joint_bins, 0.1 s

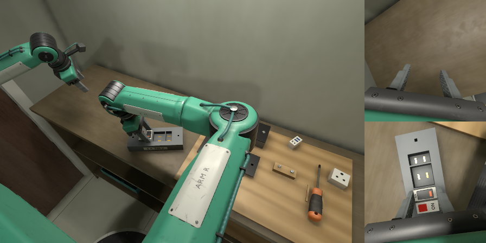R joints 87 3 -97 95 -102 100 153, 511 59 53, 16 -29 -95, -88 -48 0, 44. L joints 57 68 -47 117 67 -96 4, 557 408 147, 33 10 -94, -55 -79 -28, 61. Torso joints 580. Base. Camera 195 -292 635, 56 34 -76, 48 -88 -4

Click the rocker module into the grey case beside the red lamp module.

128 128 128 128 128 128 128 129 128 128 128 128 128 128 128 141 128 128 128 128
